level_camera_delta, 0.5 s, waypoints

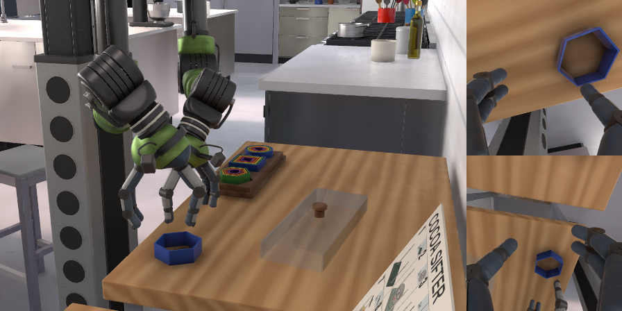R -111 369 867, 0 100 1, -100 0 3, 68, tips 0 -43 145, 12 42 147, -12 42 147. L -86 442 1088, 0 100 1, -66 1 -75, 93, tips 0 56 145, 12 -55 147, -12 -54 147. Base. Camera 1336, 0 29 96, 100 0 0

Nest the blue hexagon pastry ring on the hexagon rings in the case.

R500500500500500500501t500500500i500501500m500500500 L479512431499510501501t500500500i500499500m500500500 B500500500
